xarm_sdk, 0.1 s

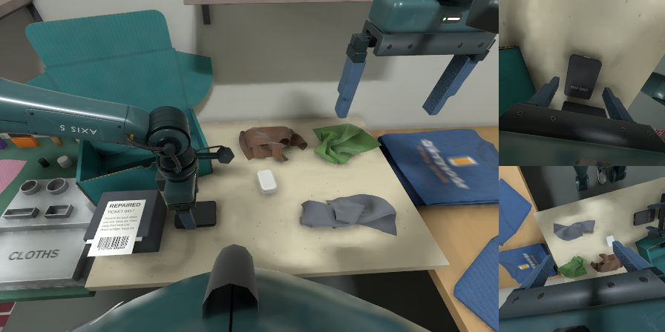R 366 -198 316, 0 0 -100, 0 100 0, 110. L 402 105 47, 1 1 -100, -100 -3 -1, 82. Base. Head -3 48. Camera 108 -4 495, 67 -4 -74, -5 -100 0
right.set_servo_cartesian([366.2, -198.4, 315.6, 180.0, 0.0, 180.0])
right.set_gripper_position(850)
left.set_servo_cartesian([401.8, 105.1, 47.1, -179.5, 0.4, -88.5])
left.set_gripper_position(631)
base.move(0.0, 0.0, 0.0)
head.move(-3.1, 48.0)

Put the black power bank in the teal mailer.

right.set_servo_cartesian([366.1, -198.4, 315.6, 180.0, 0.0, 180.0])
left.set_servo_cartesian([402.7, 101.0, 40.1, -180.0, 0.4, -88.5])
